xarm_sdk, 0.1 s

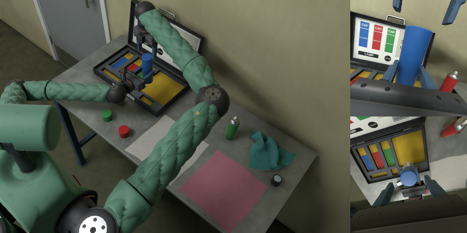R 788 240 309, 0 1 -100, -1 -100 -1, 80. L 787 240 192, 100 1 0, 1 -100 0, 51. Base. Camera -34 -569 1317, 49 37 -79, 64 -77 3
right.set_servo_cartesian([788.3, 239.5, 309.1, -179.7, -0.2, -0.5])
right.set_gripper_position(622)
left.set_servo_cartesian([786.8, 240.1, 191.8, -159.8, -89.8, -19.9])
left.set_gripper_position(396)
base.move(0.0, 0.0, 0.0)

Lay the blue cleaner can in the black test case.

right.set_servo_cartesian([782.2, 230.3, 309.1, -179.7, -0.2, -0.5])
left.set_servo_cartesian([787.8, 249.5, 191.2, -176.2, -87.8, -3.5])
left.set_gripper_position(336)
base.move(0.1, 0.0, 0.0)
